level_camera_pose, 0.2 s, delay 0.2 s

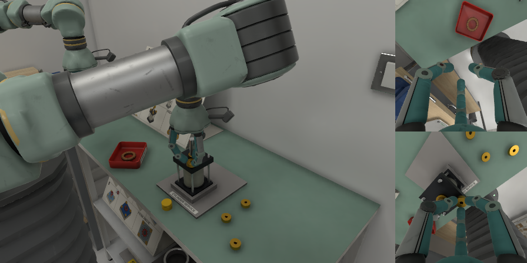R -26 422 596, 0 100 0, -52 0 -85, 17, tips 0 -17 147, 14 9 147, -14 8 147. L -347 347 823, 0 100 -1, 70 0 -71, 34, tips 0 25 146, 21 -13 147, -22 -13 147. Base. Camera 566, -1 50 86, 100 3 0
R493606399500600500448500415017t500500500i500500500m500500500 L413587456500600499570500429034t500500500i500500500m500500500 B500500500

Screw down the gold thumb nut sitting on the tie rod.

R493607399500600500407500463017 Lt500500501
